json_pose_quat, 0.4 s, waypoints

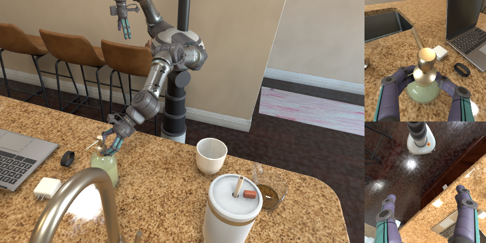R 273 40 1211, 0 0 -100, 0 100 0, 83, tips 0 -50 96, 8 49 97, -8 49 97. L 497 481 1059, 81 10 -58, 12 -99 -1, 23, tips 0 17 95, 8 -18 97, -8 -18 96. Camera 578 1016 1568, -42 -67 -62, -87 49 6
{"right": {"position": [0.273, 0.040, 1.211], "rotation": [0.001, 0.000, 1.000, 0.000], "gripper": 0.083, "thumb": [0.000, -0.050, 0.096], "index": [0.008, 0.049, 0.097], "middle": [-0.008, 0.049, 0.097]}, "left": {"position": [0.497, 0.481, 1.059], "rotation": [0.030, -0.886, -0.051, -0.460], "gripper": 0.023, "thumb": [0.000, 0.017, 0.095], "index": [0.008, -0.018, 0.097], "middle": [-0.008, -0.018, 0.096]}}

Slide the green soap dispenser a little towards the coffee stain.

{"left": {"position": [0.494, 0.480, 1.064], "rotation": [0.035, -0.885, -0.063, -0.459], "gripper": 0.009, "thumb": [0.000, -0.018, 0.067], "index": [0.008, 0.015, 0.077], "middle": [-0.008, 0.015, 0.077]}}
